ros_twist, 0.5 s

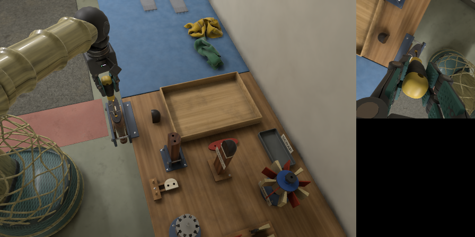R 625 26 304, 0 -1 -100, -89 -45 0, 31. Base. Camera 808 -522 983, 5 53 -85, 100 -2 5

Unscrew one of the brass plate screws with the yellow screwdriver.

twist: {linear: {x: 0.000, y: -0.001, z: -0.011}, angular: {x: 0.01, y: 0.00, z: 0.21}}
gripper: {position: 0.000}
cmd_vel: {linear: {x: 0.000, y: 0.000}, angular: {z: 0.000}}
